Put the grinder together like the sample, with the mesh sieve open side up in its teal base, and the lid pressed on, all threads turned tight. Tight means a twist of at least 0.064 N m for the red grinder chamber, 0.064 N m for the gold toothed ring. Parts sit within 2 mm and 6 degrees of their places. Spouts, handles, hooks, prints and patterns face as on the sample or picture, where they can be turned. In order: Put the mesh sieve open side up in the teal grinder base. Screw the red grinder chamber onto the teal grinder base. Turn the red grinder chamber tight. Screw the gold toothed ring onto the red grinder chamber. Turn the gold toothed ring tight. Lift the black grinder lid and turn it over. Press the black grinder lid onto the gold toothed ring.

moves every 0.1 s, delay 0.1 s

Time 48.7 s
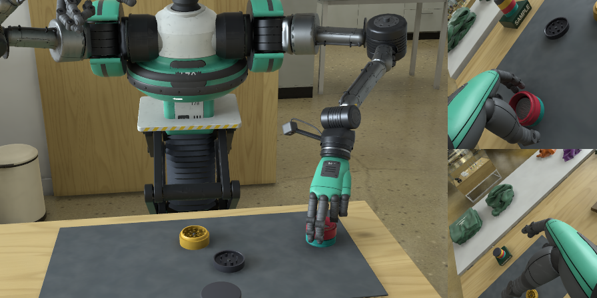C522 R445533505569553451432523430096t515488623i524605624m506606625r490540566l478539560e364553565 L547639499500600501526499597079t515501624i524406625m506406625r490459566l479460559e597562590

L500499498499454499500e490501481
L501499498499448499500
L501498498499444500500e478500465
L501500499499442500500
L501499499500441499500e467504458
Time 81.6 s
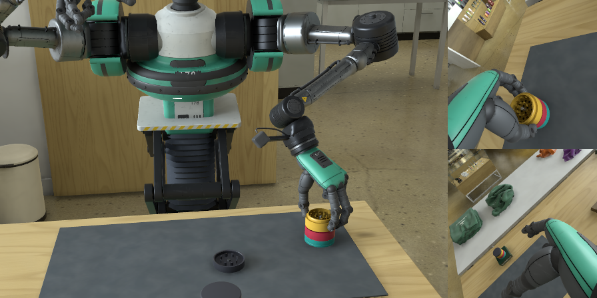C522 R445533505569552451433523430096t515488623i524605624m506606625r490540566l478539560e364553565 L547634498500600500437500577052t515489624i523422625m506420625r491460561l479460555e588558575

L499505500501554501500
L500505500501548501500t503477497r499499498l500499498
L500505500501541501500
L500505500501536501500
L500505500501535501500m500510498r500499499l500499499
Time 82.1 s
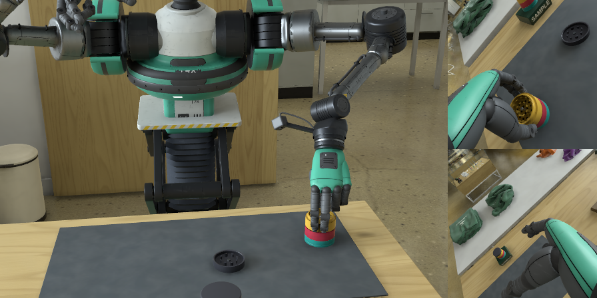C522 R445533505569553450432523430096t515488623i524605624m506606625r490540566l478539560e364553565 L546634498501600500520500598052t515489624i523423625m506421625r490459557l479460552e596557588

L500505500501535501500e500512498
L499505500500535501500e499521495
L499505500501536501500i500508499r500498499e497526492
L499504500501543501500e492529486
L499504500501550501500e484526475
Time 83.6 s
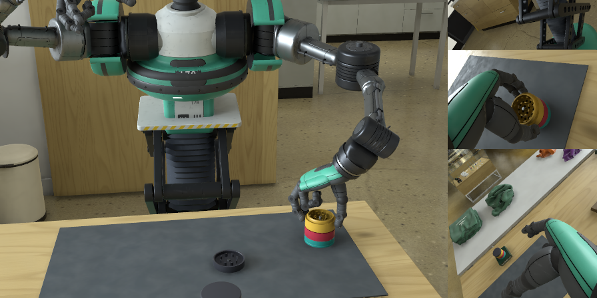C522 R445533505569553451432523430096t515488623i524605624m506606625r490540566l478539560e364553565 L546635498500600499584500445057t518492624i525421625m506420625r490457556l478459551e574572562

L500500502500445499500t499508500i500489500m500491500r500502504l500500503e544496541
L500499502499440500500t499509500i499487500m500488500r500501504l500501503
L500499502499441501500t499505500r500502507l501502506
L499499501499444501500t499501500m500495500l500501503e527490539
L499500500499449501500r500500503l500500503
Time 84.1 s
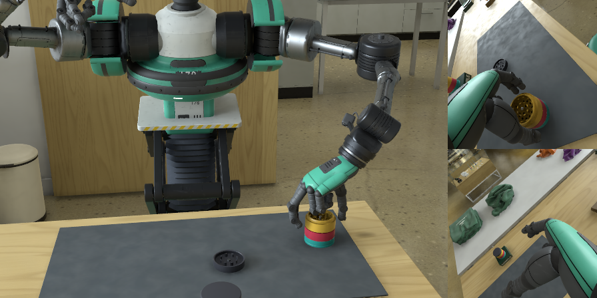C522 R446533505569553451432523430096t515488623i524605624m506606625r490540566l478539560e364553565 L547634498502600500596498527079t516501624i524407625m506407625r490459561l478460555e591570580

L500499500499454501500r500500502l500500502
L500499500499458501500r500500502
L500499500500460500500
L499500500500460500500r500500501l501500501
L500500500499459500500
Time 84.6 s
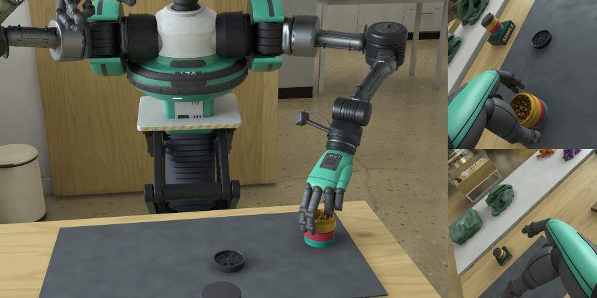C522 R445533505569553451432523430096t515488623i524605624m506606625r490540566l478539560e364553565 L546634498500600501548499588080t516501624i524406625m506406625r490459565l478460558e597566591

L500499499499456500500
L501498498499450500500l500501501
L501498498499445499500e484501470
L501498498499442499500
L501499498499440499500
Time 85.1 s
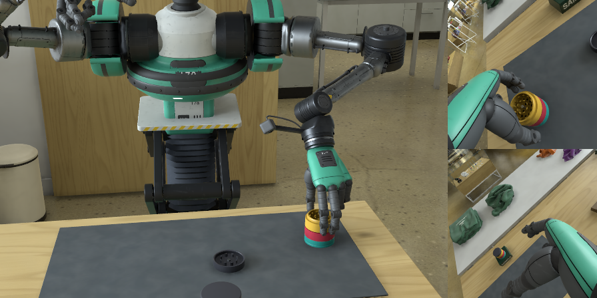C522 R446533505569553451432523430096t515488623i524605624m506606625r490540566l478539560e364553565 L546634498499600500470499595080t516501624i524406625m506406625r490459566l479461560e595567585

L501500499500439499500e466507457
L500500500501440499500
L500499500501440499500
L500500501501440500500t499496500i500505500m500505500e461506468
L500501501501440500500t499495500e461492471
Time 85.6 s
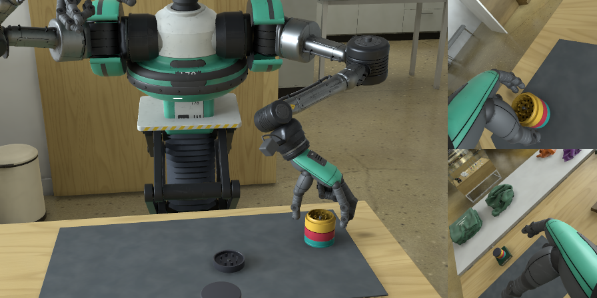C522 R445533505569553450432523430096t515488623i524605624m506606625r490540566l478539560e364553565 L547634498500600499402500522080t516501624i524406625m506406625r490459566l479461560e579571566

L500499501501449500500m500504500e467485477
L499498500500470499500t500496500i500502500m500502500l500500499
Lt500499500i500501500
L500500501
hold
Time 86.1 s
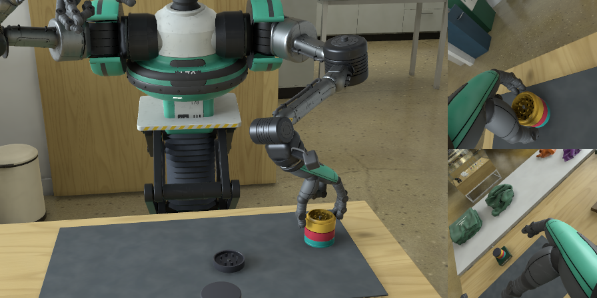C522 R445533505569553451432523430096t515488623i524605624m506606625r490540566l478539560e364553565 L546634498501600500411500455068t515495624i524412625m506411625r490459566l479461559e566568556

Lt500496500i500505500m500504500l500500501
L501501500t500491500i500510500m500510500e500495500
L502501500t500489500i500512500m500512500e500493499
L502501500t500490500i500505500m500506500e500493500
L501501500500508501500t501498500i500501500m500500499e504494502
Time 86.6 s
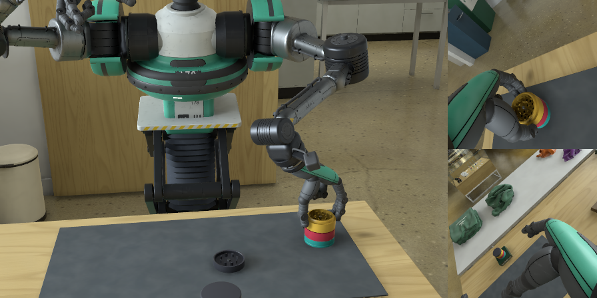C522 R445533505569553450432523430096t515488623i524605624m506606625r490540566l478539560e364553565 L547634498500600500410500455055t515489625i524420625m506419625r490459566l478461560e566566556

L500502500501530501500t501489499i500504500m500503499r500500498l501499498
L501503500501549500500t502480497i499508499m500508498r500500497
L501503500500558500500t502478497i499510499m500510498l501500497e533487523
L501504500500559500500t502477496i499512498m500512498r500500497l501500497
L500504500500560500500m500511498r500500497
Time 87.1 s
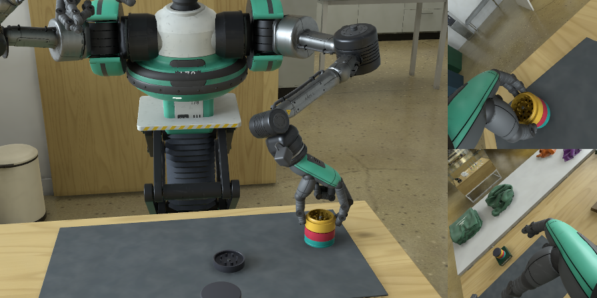C522 R445533505569552451432523430096t515488623i524605624m506606625r490540566l478539560e364553565 L547635498500600500401500511053t515488624i524421625m506420625r490459563l479461558e575562562

L500505500501560500500r500500497l500500498
L499505500501560500500r500500497l500500498
L499505500501559500500e529500539
L499505501501556501500r500499497l500499498e522500534
L499506501501553501500e517500529
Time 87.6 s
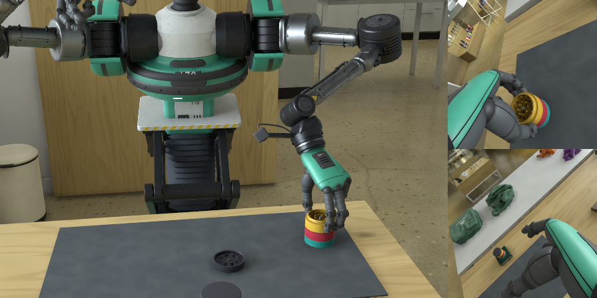C522 R445533505569552451433523430096t515488623i524605624m506606625r490540566l478539560e364553565 L547635497501600500459500591052t515489624i524421625m506421624r491460559l479461554e592560580

L499506501501547501500e511500520
L499506502501541501500t503477497i499510499r499499499l500499499e505500510
L499506502501537501500e502501504
L500506501501536501500
L500506501501536501500
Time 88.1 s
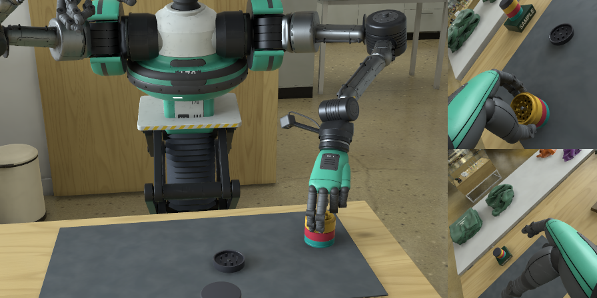C522 R445533505569552450432523430096t515488623i524605624m506606625r490540566l478539560e364553565 L547635498501600500536500593052t513489624i524422625m506421624r490458557l478459552e596559589

L499506501501536501500e497518493
L499506501501538500500e495526490
L499505501501545500500e489529481
L499505502502552501500
L500505502502557501500
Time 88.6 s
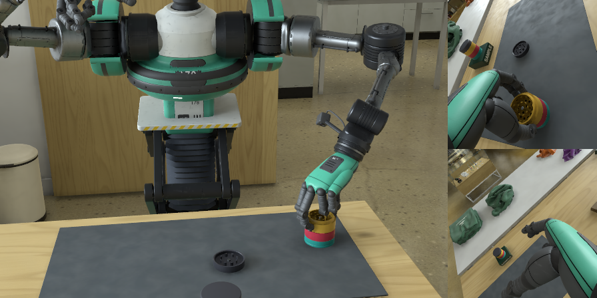C522 R445533505569553450432523430096t515488623i524605624m506606625r490540566l478539560e364553565 L547635498501600499586499551052t515489624i524422625m506421624r490458556l478459552e594568585

L500505502502559500500
L500505502501560500500
L500504501502555500500t502483498i499507499m500506499r500499499e454503458
L500502501502535500500t500495500i500502500m500502500r500499500
L500501501t500501500i500499500m500499500r500501500
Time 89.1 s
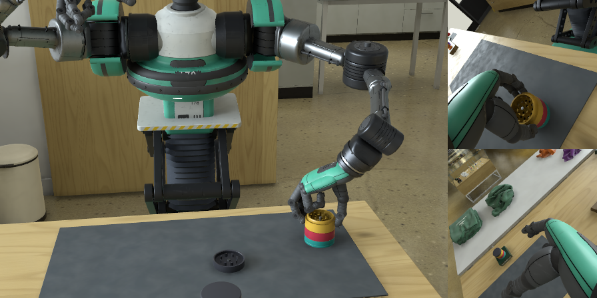C522 R445533505569553450432523430096t515488623i524605624m506606625r490540566l478539560e364553565 L546635498500600499590500456053t515490624i524422625m506421624r490458556l478459552e577573565

L500500501501503500500t499501500i500498500m500498500r500501500
L500500501500496500500t499501500i500498500m500498500
L500500501500475500500t500501500i500497500m500497500
L500500501500453499500t500505500i500493500m500494500r500500502l500500502e538497533
L500499501500442500500t500510500i500488501m500489501
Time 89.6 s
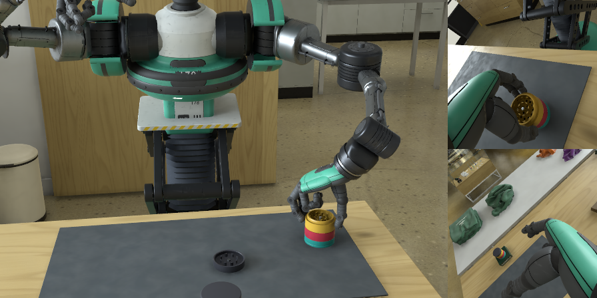C522 R445533505569553451432523430096t515488623i524605624m506606625r490540566l478539560e364553565 L546635498500600500590500456059t515493624i524419625m506419624r490459556l478459552e577573565

L499498501499440501500t500508500i500489500m500489501r500501505l501502505
L499499501499443501500t500504500l500501503e532491543
L499499500499446500500l500500503
L499499500499451500500t500499500i500499500r500500502l500500502
L499500500499456500500r500500502
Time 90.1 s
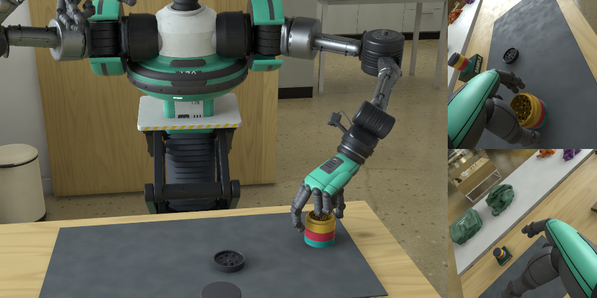C522 R445533505569553451432523430096t515488623i524605624m506606625r490540566l478539560e364553565 L547635498501600501586499551080t515502624i524406625m506406625r490460562l478460556e594569585

L500499500499459501500r500500502l500500501
L500499500499460501500r500500502l501500501
L500499500499460500500r500500502
L500499499499459499500r500500502
L500499498499454500500l500501501
